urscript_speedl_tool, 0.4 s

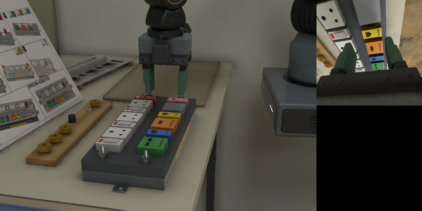R 12 265 822, 0 100 0, 97 0 -24, 56. Base. Camera 381, 0 35 94, 100 1 0

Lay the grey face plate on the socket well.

speedl(in_tool([0.001, -0.002, 0.000, 0.00, 0.00, 0.00]), a=5)
rq_move(104)
set_base([0.163, -0.005, -0.150])
